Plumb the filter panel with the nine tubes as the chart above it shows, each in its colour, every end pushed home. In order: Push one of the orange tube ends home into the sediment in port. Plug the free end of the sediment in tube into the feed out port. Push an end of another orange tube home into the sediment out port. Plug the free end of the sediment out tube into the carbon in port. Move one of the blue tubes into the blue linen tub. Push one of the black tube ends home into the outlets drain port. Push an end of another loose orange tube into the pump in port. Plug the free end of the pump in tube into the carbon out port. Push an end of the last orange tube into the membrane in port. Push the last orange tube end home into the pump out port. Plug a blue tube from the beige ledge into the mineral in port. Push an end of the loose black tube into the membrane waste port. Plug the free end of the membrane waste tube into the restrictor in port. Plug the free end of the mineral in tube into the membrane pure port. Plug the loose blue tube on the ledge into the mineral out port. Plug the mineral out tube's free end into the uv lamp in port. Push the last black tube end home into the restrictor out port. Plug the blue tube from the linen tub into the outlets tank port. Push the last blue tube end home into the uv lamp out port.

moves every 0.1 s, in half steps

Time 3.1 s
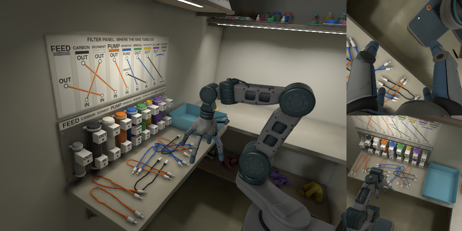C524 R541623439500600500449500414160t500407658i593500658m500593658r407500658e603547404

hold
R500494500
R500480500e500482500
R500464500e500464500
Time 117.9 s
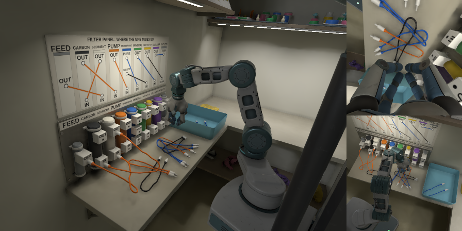C524 R512619495504596529445478580017t500481657i517500657m500518656r483500657e570537445

R448560401494516501500i502500501m500502501r498500501
R449568402494514501500
R450572405494514501500
R453570410496512499500
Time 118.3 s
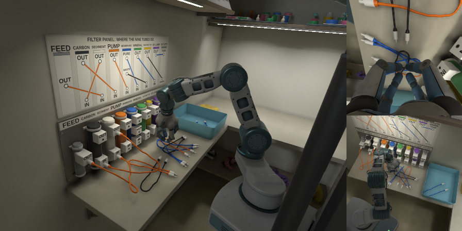C524 R502633475507597525454481587018t500481657i519500657m500519657r482500657e560540440

R459558425496510499500
R472540445496508499500
R486522469
R494508488499502502500
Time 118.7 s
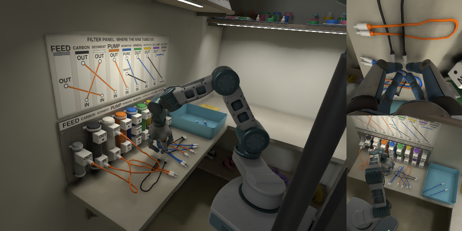C524 R497641464509597523458483589018t500481657i519500657m500519657r482500657e552543437

hold
hold
hold
hold
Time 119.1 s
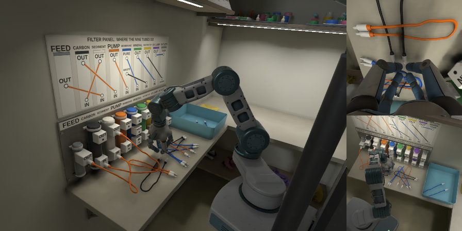C524 R496641464509597523458483589018t500481657i519500657m500519657r482500657e552543437

R500510500503496500500t500498500i502500500m500502500r498500500
R498520499507494498500
R498532496511492496500
R496538495514492495500
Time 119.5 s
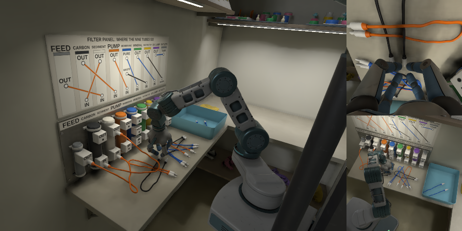C524 R496646464509595529454479586022t500479657i520500657m500520657r480500657e549545436

R496536495510494497500
R498528496
R501520498
R501510498
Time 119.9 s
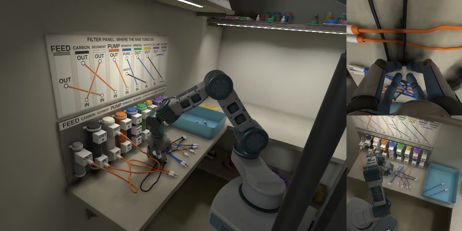C524 R496651463510594532452476585022t500479657i520500657m500521657r480500657e545547434

R500504500
hold
Rm500496500r505500500
Ri501500500
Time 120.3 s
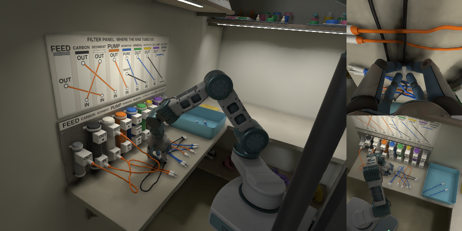C524 R496651463510594532452476585021t500479657i521500657m500519657r482500657e545547434

hold
Rt500507497i489500495m500491495r509500495
Rt500521488i468500481m500471481r529500480
Rt500532478i454500463m500458463r542500462
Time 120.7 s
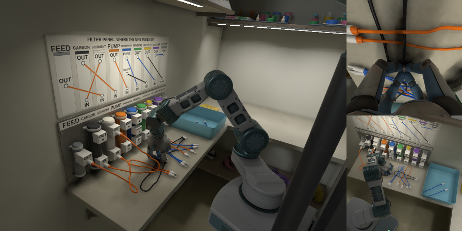C524 R496651463510594532452476585006t500484655i516500655m500509653r491500653e545547434

Rt500533476i453500458m500461462r539500461
Ri457500459
Rt500526482i461500467m500467471r533500471
Rt500521486i467500475m500473479r527500478
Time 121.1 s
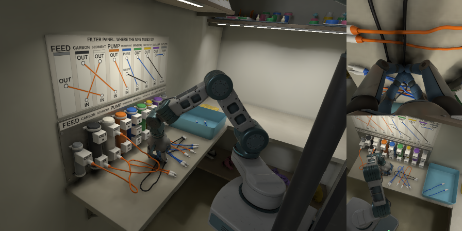C524 R496651463510594532452476585004t500485654i514500655m500509652r492500652e545547434

Rt500520487i468500476m500474480r526500479
hold
hold
hold
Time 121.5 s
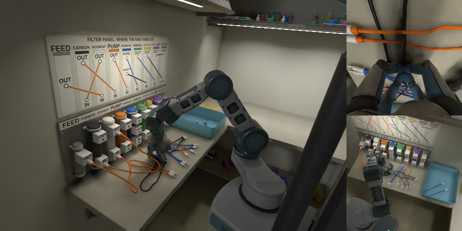C524 R496651463510594532452476585005t500485654i514500655m500509652r492500652e545547434

hold
hold
hold
hold
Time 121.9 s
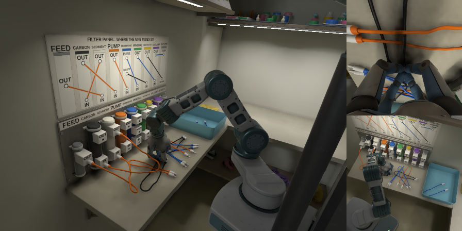C524 R496651463510594532452476585005t500485654i514500655m500509652r492500652e545547434

hold
hold
hold
hold
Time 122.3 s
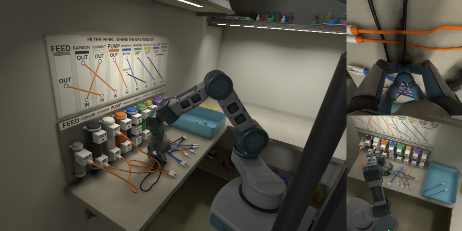C524 R496651463510594532452476585005t500485654i514500655m500509652r492500652e545547434

hold
hold
hold
hold
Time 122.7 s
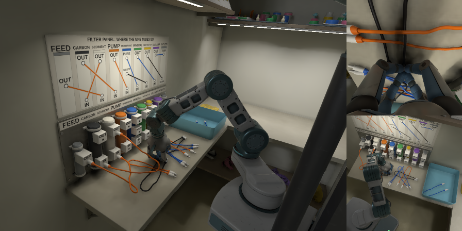C524 R496651463510594532452476585005t500485654i514500655m500509652r492500652e545547434

hold
hold
hold
hold
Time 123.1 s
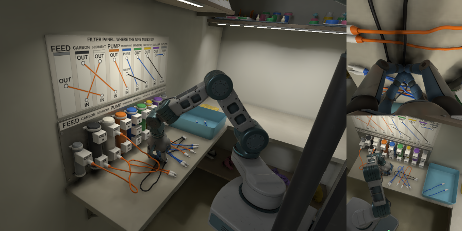C524 R496651463510594532452476585005t500485654i514500655m500509652r492500652e545547434

hold
hold
hold
hold
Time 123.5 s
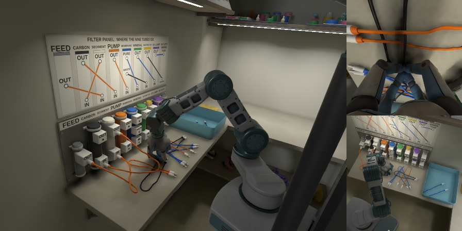C524 R496651463510594532452476585005t500485654i514500655m500509652r492500652e545547434

hold
hold
hold
hold
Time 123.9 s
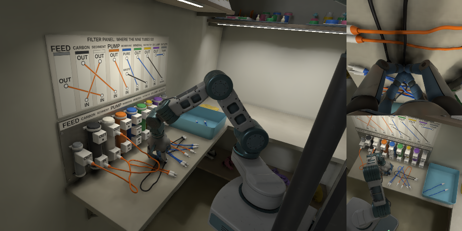C524 R496651463510594532452476585005t500485654i514500655m500509652r492500652e545547434

hold
hold
hold
hold
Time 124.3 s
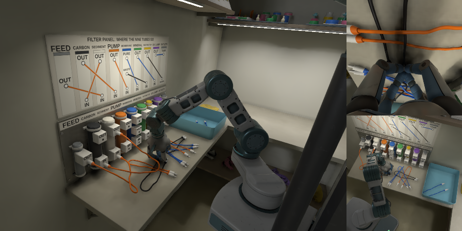C524 R496651463510594532452476585005t500485654i514500655m500509652r492500652e545547434

hold
hold
hold
hold
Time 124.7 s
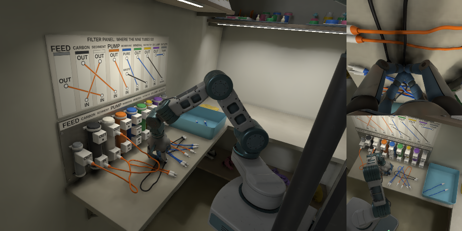C524 R496651463510594532452476585005t500485654i514500655m500509652r492500652e545547434

hold
hold
hold
hold
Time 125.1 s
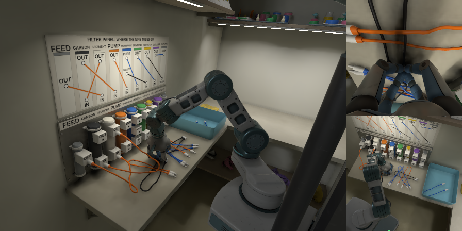C524 R496651463510594532452476585005t500485654i514500655m500509652r492500652e545547434

hold
hold
hold
hold
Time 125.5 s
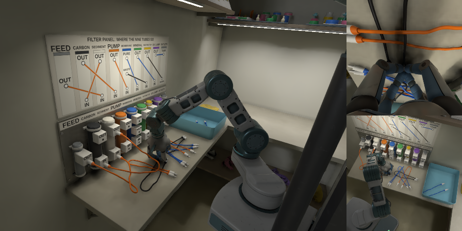C524 R496651463510594532452476585005t500485654i514500655m500509652r492500652e545547434

R500496500
R500488500
R500468503t500519489i470500479m500476482r524500482
R504448505500498503500t500514492i478500485m500483488r517500488
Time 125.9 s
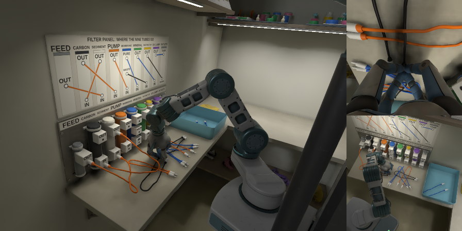C524 R496647464509594532452476585005t500485655i514500655m500509652r492500652e547546434

R505426509500496513500t500512493i480500487m500485490r515500490
R509410512498496519500
R512400517499496524500
R511398519499496527500t500514492i477500485m500482488r518500488
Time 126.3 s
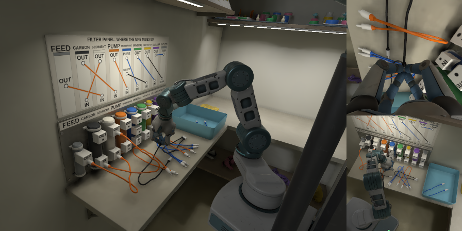C524 R497628467494595531454469583006t500485655i514500655m500510653r492500652e562538435

R512398520498494529500t500518489i472500480m500477483r523500483
R512398520498494529500t500521487i468500476m500473479r527500479
R512400520498494529500t500524484i464500471m500469474r531500474
R511400519499494530500t500527481i460500465m500465469r534500469
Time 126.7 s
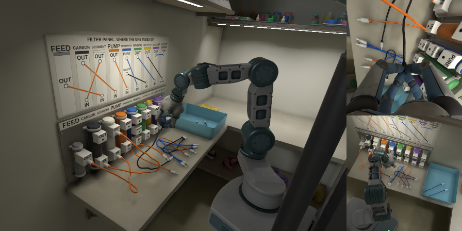C524 R499606471472591529458461582005t500485655i514500655m500509652r492500652e583532436

R512398520498494532500t500530477i457500459m500462463r537500463
R512398520498494532500m500462464
R511400521499496530500
R510400520498494529500m500463464r537500464
